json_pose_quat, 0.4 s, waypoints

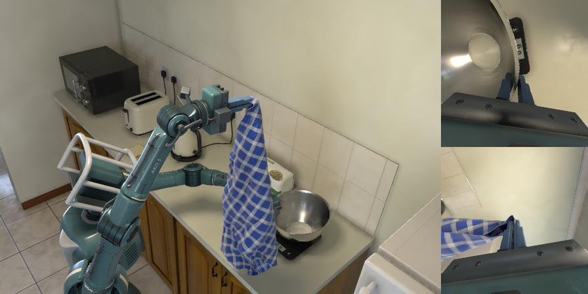R 483 -72 844, 87 49 -4, 3 2 100, 2. L 660 204 130, 30 6 -95, -94 -16 -30, 15. Camera 351 -957 1321, 6 82 -57, 100 -6 2
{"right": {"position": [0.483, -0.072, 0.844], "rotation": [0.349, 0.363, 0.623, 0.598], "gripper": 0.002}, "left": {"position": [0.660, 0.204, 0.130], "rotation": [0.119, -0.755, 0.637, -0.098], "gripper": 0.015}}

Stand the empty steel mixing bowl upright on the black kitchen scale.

{"right": {"position": [0.482, -0.072, 0.844], "gripper": 0.000}, "left": {"position": [0.658, 0.207, 0.125], "rotation": [0.108, -0.757, 0.641, -0.072], "gripper": 0.001}}
